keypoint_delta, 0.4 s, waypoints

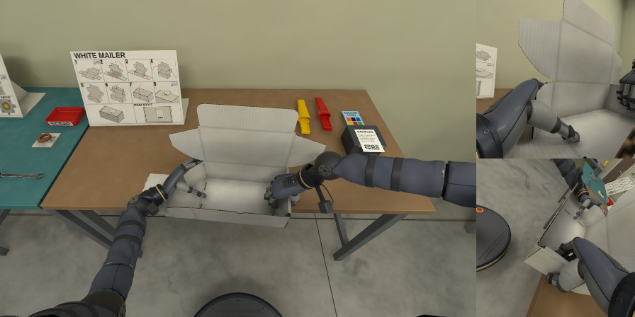R 140 644 318, 9 100 0, -99 9 9, 24, tips 15 27 123, 21 64 123, 4 68 123, -12 70 122, -28 72 109. L -119 640 420, 88 42 21, -12 64 -76, 96, tips 30 13 123, 21 -108 123, 4 -106 125, -12 -107 122, -28 -105 102. Base. Head 0 52. Camera 1483, 0 79 62, 100 0 0

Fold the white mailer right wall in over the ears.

R512507500463504501495497498t503526491i500491498m500501500r500501500l500501500 L502513498497502511499502498t468508493i504498499m500500500r500500499l500500500 B500500500 E501499
